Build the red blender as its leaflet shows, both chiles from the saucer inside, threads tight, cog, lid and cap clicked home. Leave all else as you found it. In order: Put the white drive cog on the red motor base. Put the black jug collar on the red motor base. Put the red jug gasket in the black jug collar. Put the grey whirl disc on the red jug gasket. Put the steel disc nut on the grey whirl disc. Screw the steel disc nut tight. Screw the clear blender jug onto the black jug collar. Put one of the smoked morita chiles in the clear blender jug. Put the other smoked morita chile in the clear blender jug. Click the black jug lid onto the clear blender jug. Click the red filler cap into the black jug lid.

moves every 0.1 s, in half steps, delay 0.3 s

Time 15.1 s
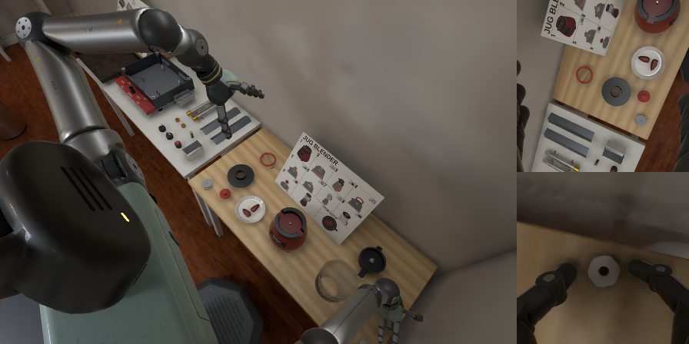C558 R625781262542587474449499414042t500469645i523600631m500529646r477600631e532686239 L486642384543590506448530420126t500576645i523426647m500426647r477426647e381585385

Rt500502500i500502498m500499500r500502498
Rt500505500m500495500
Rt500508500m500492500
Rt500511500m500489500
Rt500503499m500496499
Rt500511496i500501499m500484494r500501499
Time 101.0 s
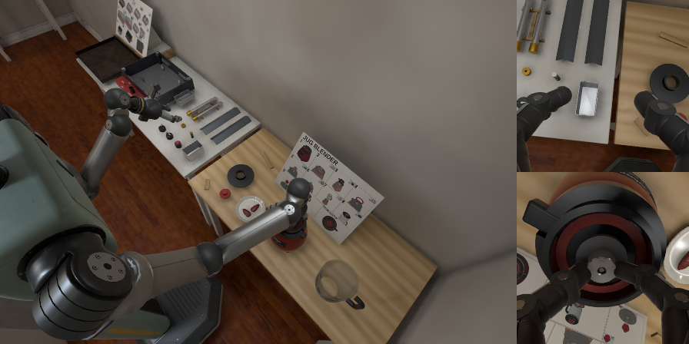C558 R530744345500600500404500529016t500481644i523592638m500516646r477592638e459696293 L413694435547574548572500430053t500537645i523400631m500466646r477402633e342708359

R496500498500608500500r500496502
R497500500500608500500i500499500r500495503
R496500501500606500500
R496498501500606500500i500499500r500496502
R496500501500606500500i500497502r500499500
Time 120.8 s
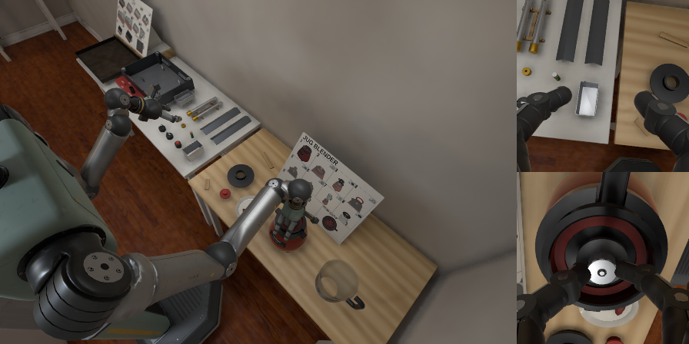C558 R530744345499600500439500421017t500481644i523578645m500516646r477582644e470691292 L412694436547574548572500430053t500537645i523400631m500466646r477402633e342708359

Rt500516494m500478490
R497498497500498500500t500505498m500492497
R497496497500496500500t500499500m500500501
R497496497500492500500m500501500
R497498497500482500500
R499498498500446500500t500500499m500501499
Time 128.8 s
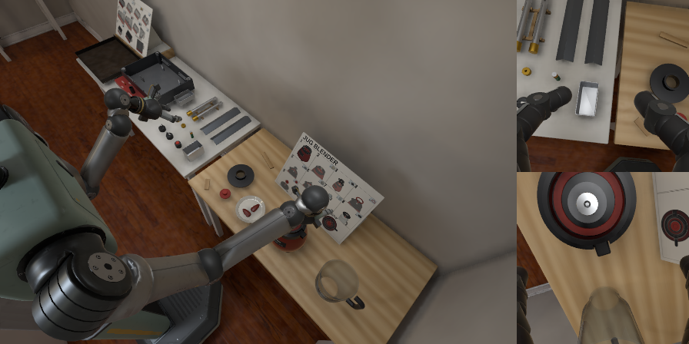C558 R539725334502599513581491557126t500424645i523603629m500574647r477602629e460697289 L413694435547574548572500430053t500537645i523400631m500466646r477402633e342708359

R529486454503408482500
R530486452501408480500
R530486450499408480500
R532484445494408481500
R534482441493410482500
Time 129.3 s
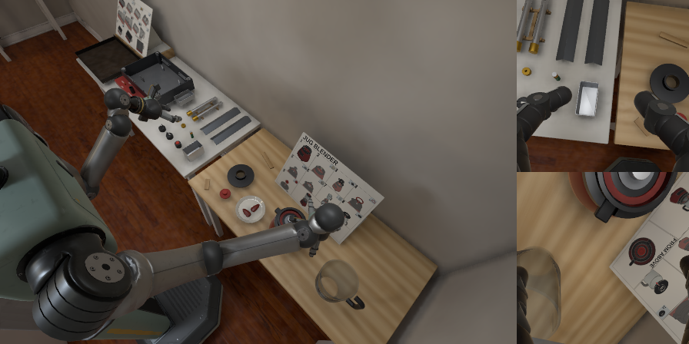C558 R547722323502598520508480598126t500424645i523603629m500574647r477602629e462694295 L412694435547574548572500430053t500537645i523400631m500466646r477402633e342708359

R538482435490408485500
R542486429485412486500e551482461
R545490421482416489500e550490438
R544502419481424493500e548488437
R536520434482440497500e539488445
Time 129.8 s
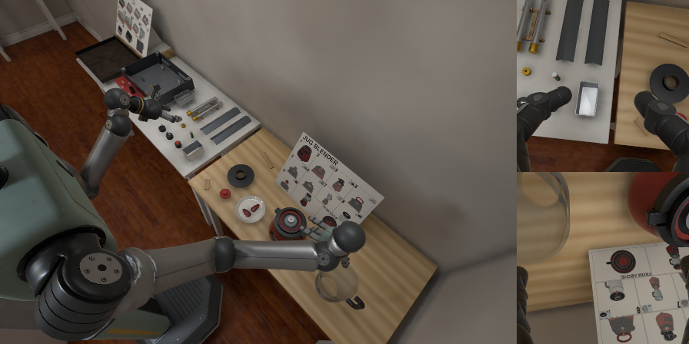C558 R556718308502598518427489568126t500424645i523603629m500574647r477602629e472687295 L412694435547574548572500430053t500537645i523400631m500466646r477402633e342708359

R523536456486456499500
R510542478490472501500
R501534492494484500500
R496516498496492498500
R496502501499498498500
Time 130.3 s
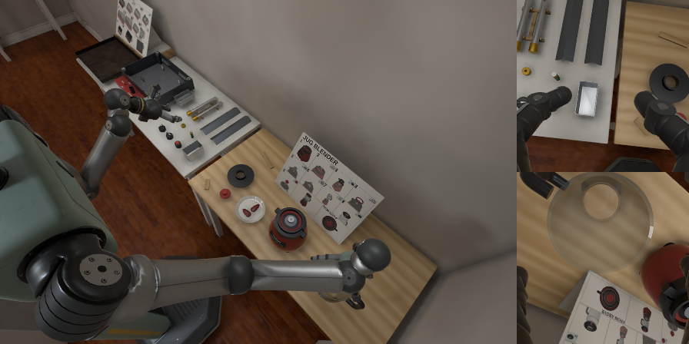C558 R567722290500600503401499512126t500424645i523603629m500574647r477602629e483685281 L413694435547574548572500430053t500537645i523400631m500466646r477402633e342708359

R497496500
hold
Rt500499499m500501499
Rt500492496m500508496
Rt500483489m500518490
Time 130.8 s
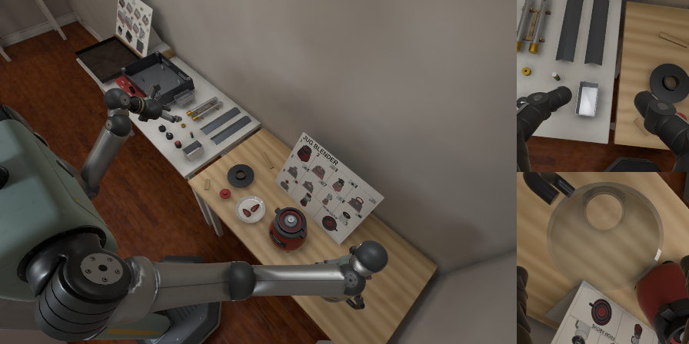C558 R567727289500600500400500505126t500424645i523603629m500574647r477602629e483685278 L413694435547574548572500430053t500537645i523400631m500466646r477402633e342708359

Rt500477483i500500499m500524485r500500499
Rt500479483i500501499m500521486
Rt500486488i500500499
Rt500493493
hold
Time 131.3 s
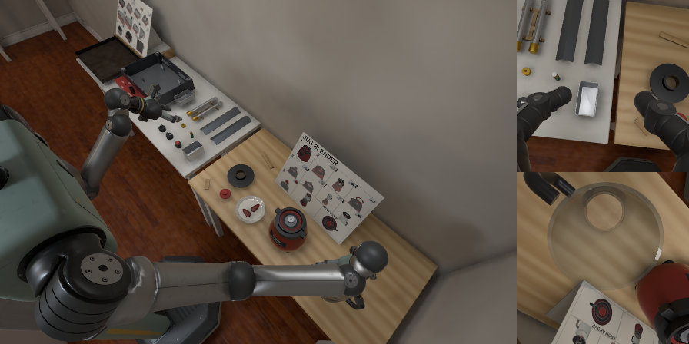C558 R567727289500600500400500505126t500408634i523602630m500594635r477602629e483685278 L413694435547574548572500430053t500537645i523400631m500466646r477402633e342708359

hold
R493524501t500504503i500497502m500496502r500496502
R490552501t500507507i500493505m500492505r500492505
R490564498t500510509i500490506m500490506r500490506
R493564498t500511509i500488507m500489506r500490506
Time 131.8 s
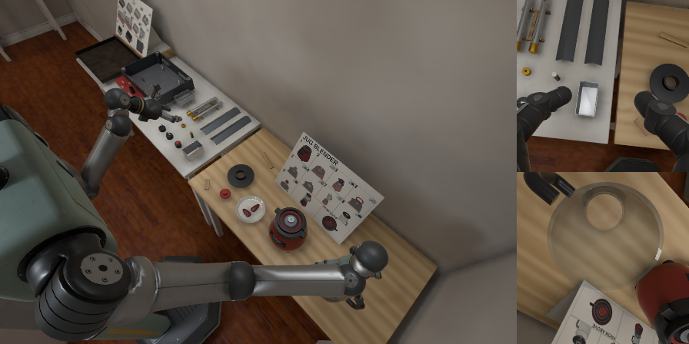C558 R567727289500600500400500505126t500398625i523602629m500602629r477602629e483685278 L413694435547574548572500430053t500537645i523400631m500466646r477402633e342708359

R494552500t500505504i500491506m500491505r500495503
R494534500500500497500t500505504i500496503m500497502r500496503
R494516500t500501501i500499500r500500501
Rt500505503i500497501m500498501r500497501
R498496501t500502501i500499501m500499501r500498501
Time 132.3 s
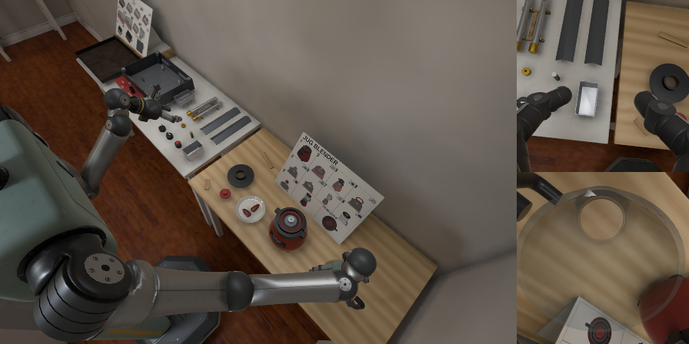C558 R566743289500600500400500505126t500409635i523588638m500588638r477589637e481688272 L413694435547574548572500430053t500537645i523400631m500466646r477402633e342708359

Rt500503502m500498501r500497501
Rt500499500i500501500m500500501r500501500
Rt500503502i500497502m500496503r500498502
Rt500506504i500493504m500493504r500494504
Rt500510506i500490506m500490506r500490506
Rt500511506i500489506m500489506r500489506
Rt500511505i500489504m500489504r500490505
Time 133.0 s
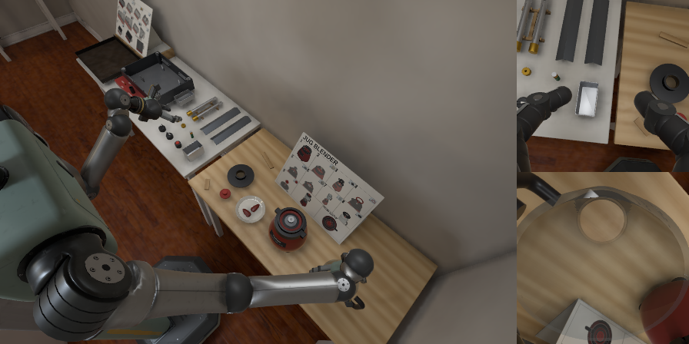C558 R566745289501600500400501505126t500412637i523586639m500586639r477587639e481689271 L413694435547574548572500430053t500537645i523400631m500466646r477402633e342708359

Rt500497498i500490502m500489502r500491502
Ri500490501m500502499r500491501
Ri500491500r500490500
Ri500490500r500490500
Ri500501500r500490500
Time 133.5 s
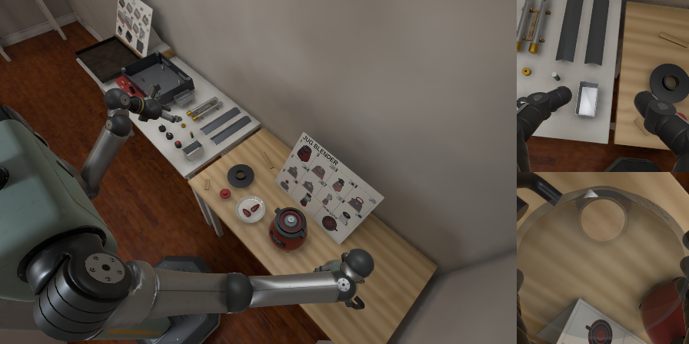C558 R566745289501600500400501505126t500421642i523570646m500572646r477572646e481689271 L413694435547574548572500430053t500537645i523400631m500466646r477402633e342708359

Rt500515508i500496501m500489503r500496501
Rt500528512i500490502m500483505r500493502
Rt500538512i500482502m500479505r500485502
Rt500537510i500479502r500480502
hold
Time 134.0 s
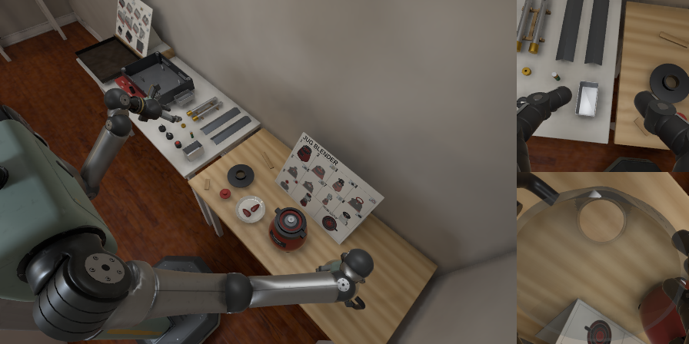C558 R566745289500600500400500505126t500416640i523564646m500574645r477562646e481689271 L413694435547574548572500430053t500537645i523400631m500466646r477402633e342708359

Rr500479502
R496498498i500478502
R496496498
hold
R497492500
R497488500t500534509
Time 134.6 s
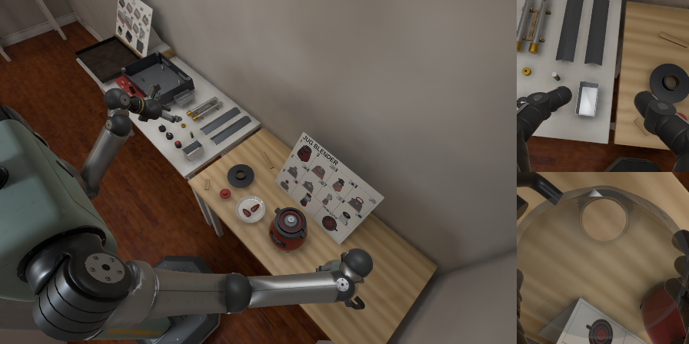C558 R566745289502600500400502505126t500421643i523564646m500569647r477563646e480689271 L413694435547574548572500430053t500537645i523400631m500466646r477402633e342708359

R497484500
R497476500
R497468500
R500452503t500532509i500477502m500483504
R501440507
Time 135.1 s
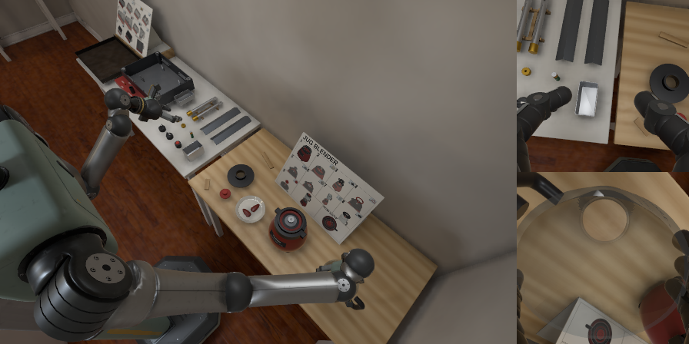C558 R566744289501600500400501505126t500421643i523564646m500569646r477564646e480689271 L413694435547574548572500430053t500537645i523400631m500466646r477402633e342708359

R507426518496500493500
R511418528491500487500
R516412537490500482500
R521412543490500482500
R524416543492500488500
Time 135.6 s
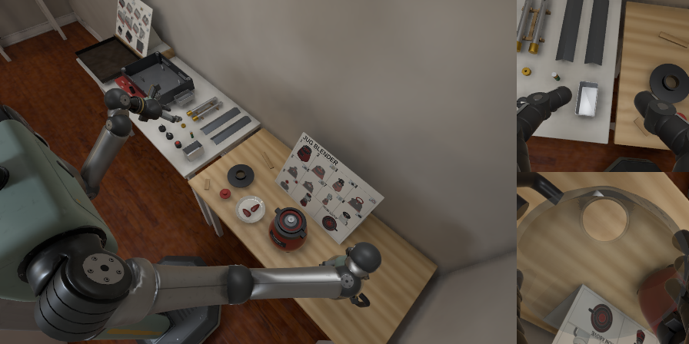C558 R567731291502600499400502505126t500421643i523564646m500569647r477564646e482687276 L413694435547574548572500430053t500537645i523400631m500466646r477402633e342708359

R527416543
R530418543504500505500
R530424540508500512500t500531509r500478503
R527430537509500513500
R522438531508500512500
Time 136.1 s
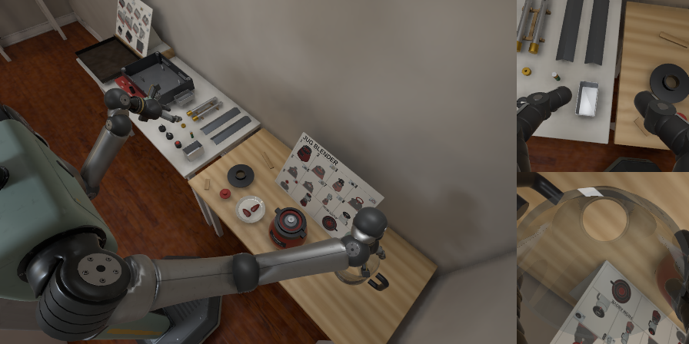C558 R574709301514599492401514504126t500421643i523564646m500569647r477564646e488679282 L413694435547574548572500430053t500537645i523400631m500466646r477402633e342708359

R515448527506500510500
R510462521504500507500
R505476512
Rt500530509i500476502r500477502
hold
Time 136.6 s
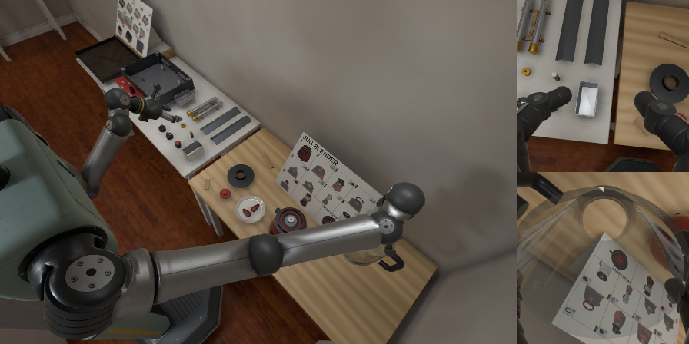C558 R582692311502600499400502505126t500421643i523564646m500569647r477563647e500660288 L413694435547574548572500430053t500537645i523400631m500466646r477402633e342708359

R496494498
hold
R494494500
Rt500529509 B500503500
B498512500
B496525500
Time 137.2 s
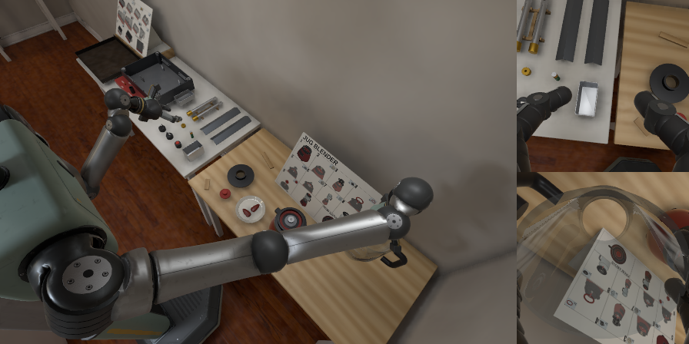C558 R583690313500600500400500505126t500420643i523564646m500569647r477563647e502656288 L413694435547574548572500430053t500537645i523400631m500466646r477402633e342708359

B494538500
B493548500
B492556499
Rt500528509m500484504 B491561499
B490563499
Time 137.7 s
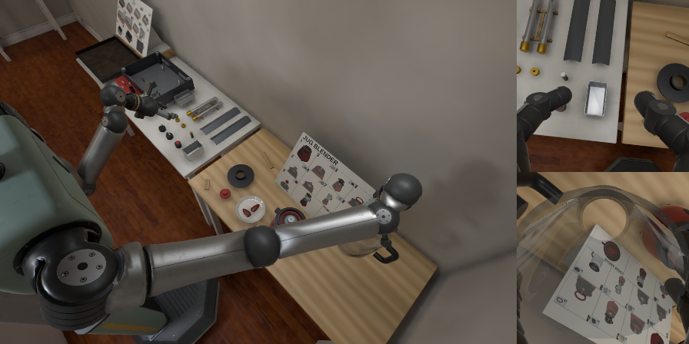C558 R576691318500600500400500505126t500420643i523564646m500569647r477563647e493656294 L406694440546574548572500430053t500537645i523400631m500466646r477402633e334708365

B491559500
B492555500
B493548500
B494537499
B496525500
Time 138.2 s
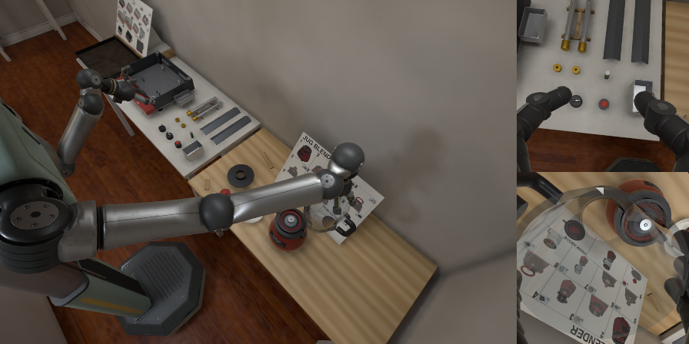C558 R549690339501600500400501505126t500420642i523564646m500569647r477563647e468656314 L379694462547574548572499430053t500537645i523400631m500466646r477402633e308708386

B498513500
Rt500527509
hold
hold
hold
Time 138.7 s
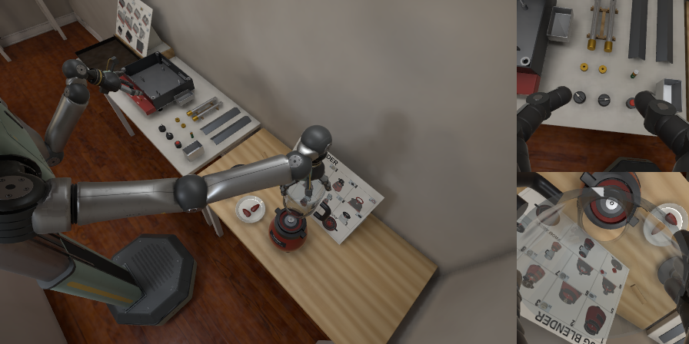C558 R534689350501600499400501505126t500420642i523564646m500569647r477563647e454656325 L365694473547574547572499430053t500537645i523400631m500466646r477402633e294708397

hold
hold
hold
hold
Rt500526508
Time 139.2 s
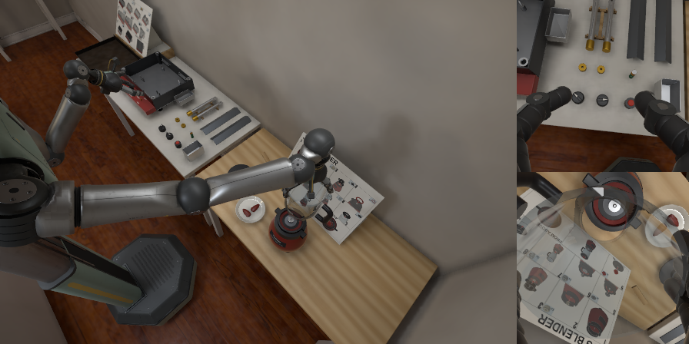C558 R536690349500600500400500505126t500419642i523563646m500568647r477563647e454656325 L366694472547574548572500430053t500537645i523400631m500466646r477402633e295708397

R496496498
R489502488499496498500
R481512472497490497500e482544489
R475522469497474497500i500478502m500487503r500479502e473558487
R474530480496456495500
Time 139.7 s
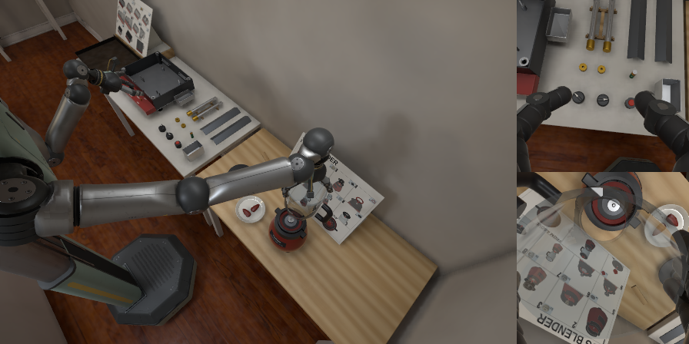C558 R536690349500600500400500505126t500419642i523562647m500568647r477562647e454656325 L366694472547574548572500430053t500537645i523400631m500466646r477402633e295708397

R479530494499452498500
R484528506502460506500
R489516509502476506500
R493504504500490503500
R496494498500498500500
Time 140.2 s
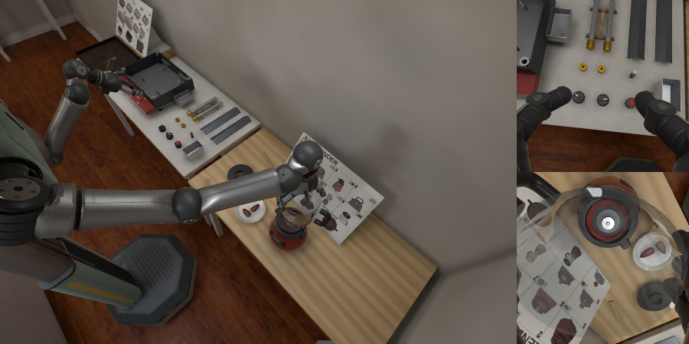C558 R531697343503600499403502477126t500418641i523562647m500567647r477561647e448668323 L366694472547574548572500430053t500537645i523400631m500466646r477402633e295708397

hold
hold
hold
R496494501
R494494502
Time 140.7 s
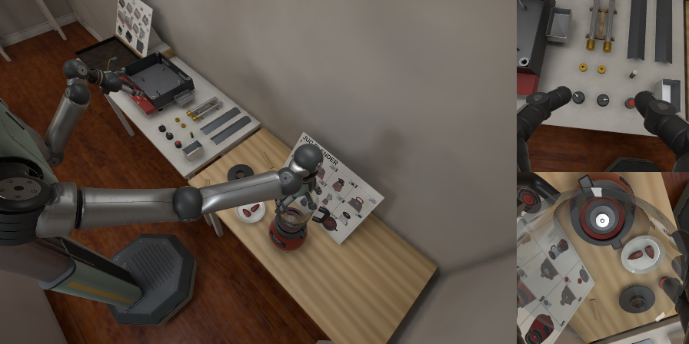C558 R530700345500600500406500466126t500418641i523562647m500567647r477561647e448667324 L366694472547574548572500430053t500537645i523400631m500466646r477402633e295708397

R494494502
hold
hold
hold
R496500501
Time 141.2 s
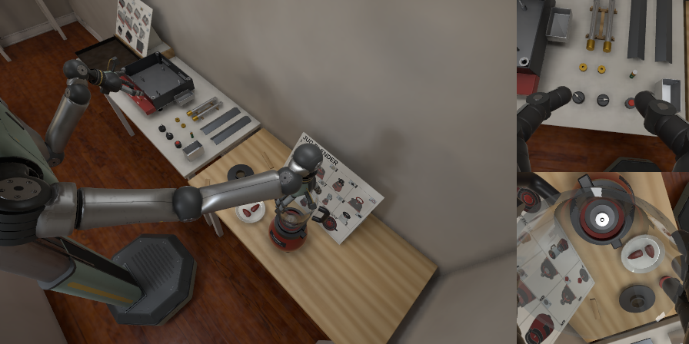C558 R530700345500600500406500466126t500418641i523562647m500567647r477561647e448667324 L366694472547574548572500430053t500537645i523400631m500466646r477402633e295708397

R496504501
R494506500500500497500
R494506500
R493506501
R494504502
R494504502
R496504501499500498500
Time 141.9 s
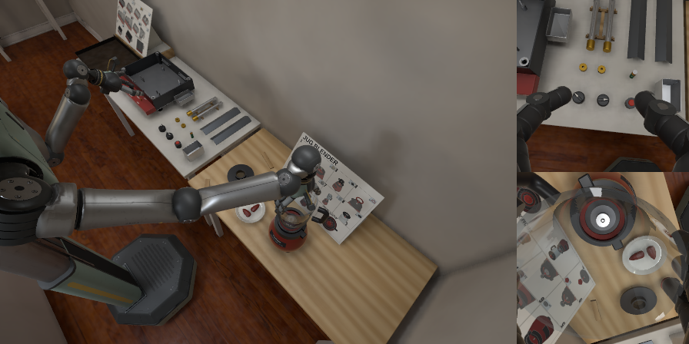C558 R530702345501600500406501466126t500418641i523562647m500567647r477561647e447669324 L366694472547574548572500430053t500537645i523400631m500466646r477402633e295708397

R496504501
R496504498
R496506498
R496506498i500477502m500488502
R494504500
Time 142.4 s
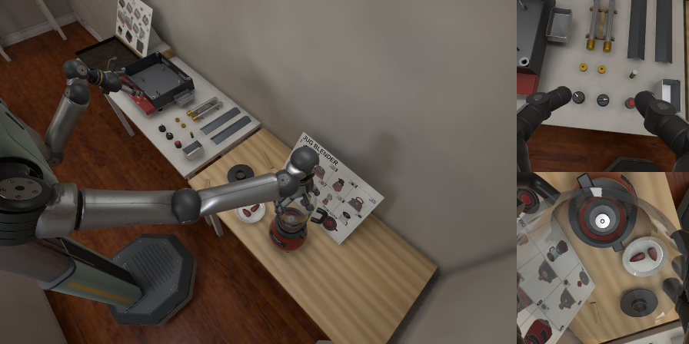C558 R529705346501600500406501466126t500418641i523562647m500567647r477561647e447670323 L366694472547574548572500430053t500537645i523400631m500466646r477402633e295708397

R496504501
R497494500
R497494500
hold
hold
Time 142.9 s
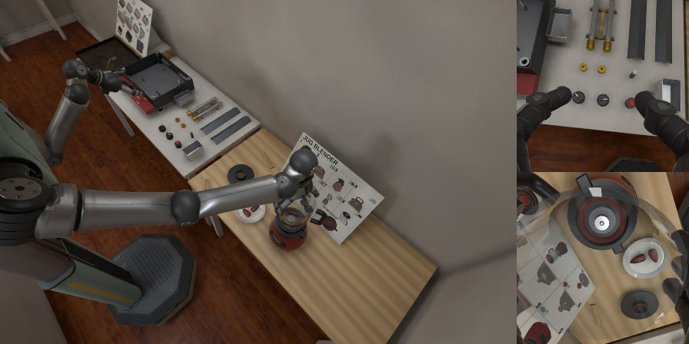C558 R529707345501600500406501467126t500418641i523562647m500567647r477561647e446671323 L366694472547574548572500430053t500537645i523400631m500466646r477402633e295708397

hold
hold
R497498503502522499500
R497500503502548499500
R497502503500578500500
R500504503500604500500
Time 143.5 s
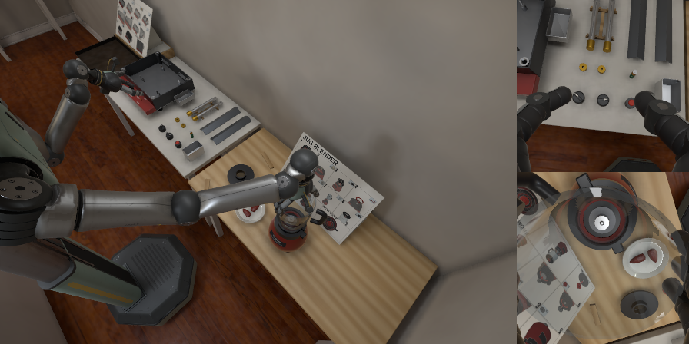C558 R529707345501600500406501466126t500418641i523562647m500567647r477561647e446671323 L366694472547574548572500430053t500537645i523400631m500466646r477402633e295708397

R501506502502614499500
R501508502502614499500
R503508500500614500500
R503508497500616500500
R503508497502616499500
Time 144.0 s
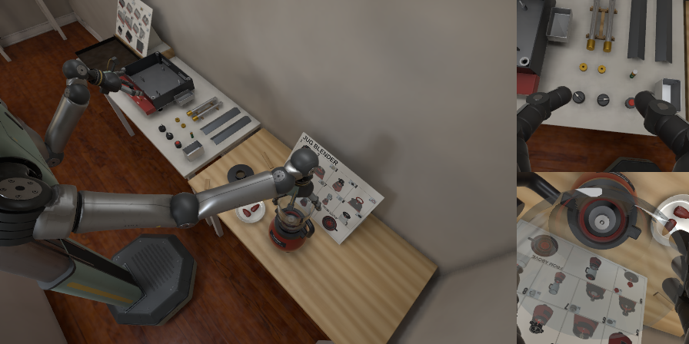C558 R529707346501600500409501542126t500418641i523562647m500567647r477561647e446672321 L366694472547574548572500430053t500537645i523400631m500466646r477402633e295708397

R502508496503616500500
R500508494503616500500
R500508494501616502500
R499508493503616500500t500527510m500490503
R498508491503614500500
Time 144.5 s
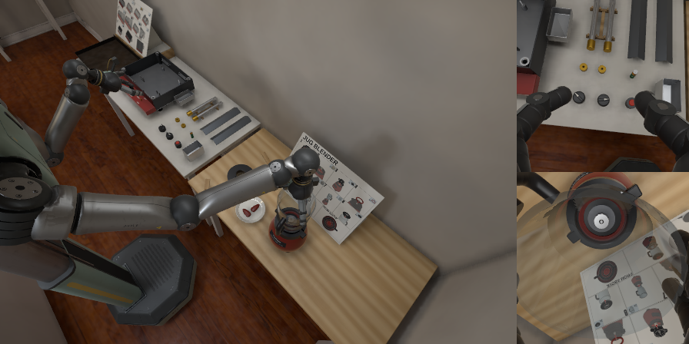C558 R530707346500600500494501600126t500418641i523562647m500566647r477561647e447672319 L366694473547574548572500430053t500537645i523400631m500466646r477402633e295708397

R496508493503616500500e511482504
R496508493502616499500e511480506
R496510493502614499500e508484506
R493510495502616499500e508484509
R492510494502616499500e508482512
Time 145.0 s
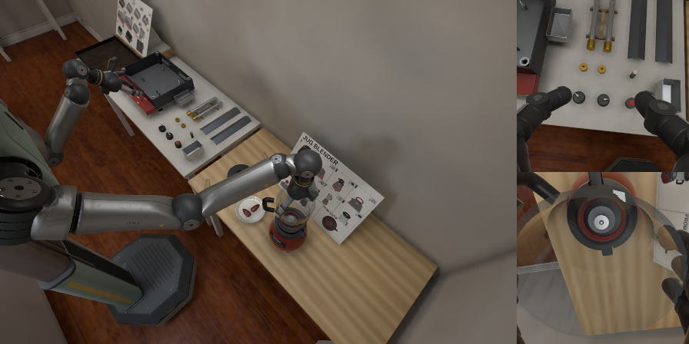C558 R531707345499600500586501552126t500417641i523562647m500567647r477561647e450668319 L366694473547574548572500430053t500537645i523400631m500466646r477402633e295708397

R490510495500616497500e508480515
R492510497500616497500e507478518
R492510497500616500500e502492511
R492510499500614500500e495508504
R490510501499616498500e492514499
